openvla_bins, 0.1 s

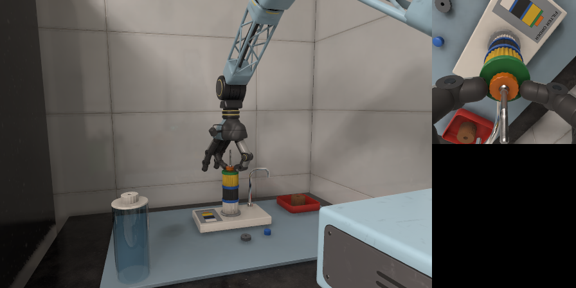R 51 88 978, 1 99 13, -71 -9 70, 34, tips 0 -30 157, 30 98 174, 0 27 159, -30 98 175. Camera 415, -1 -99 -13

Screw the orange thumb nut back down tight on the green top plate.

128 118 127 128 128 128 95 128 127 132 128 131 126 128 128 132 128 128 128
